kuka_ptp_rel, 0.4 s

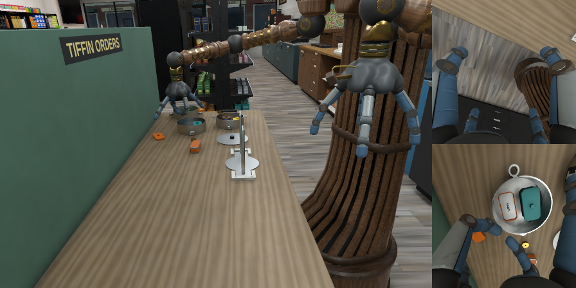R joints 57 79 -95 87 80 -85 -84, 727 -401 105, -1 1 -100, -42 91 1, 18, tips 0 -19 163, 145 0 158, 0 19 163, -145 0 158. L joints 106 79 -78 133 90 -106 169, 377 538 278, 0 0 -100, 79 -61 0, 195, tips 0 110 179, 110 0 179, 0 -110 179, -110 0 179. Torso joints 345. Base. Camera 863 1109 537, -19 -91 -38, -97 23 -5

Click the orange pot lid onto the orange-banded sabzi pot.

R: PTP_REL {A1 -13.32, A2 0.09, A3 1.06, A4 -21.36, A5 2.02, A6 2.65, A7 -25.61}
R: GRIP(17.9)
L: PTP_REL {A1 0.17, A2 -0.06, A3 -0.03, A4 0.16, A5 -0.06, A6 0.02, A7 -0.03}
SET_torso({t1 0.8})
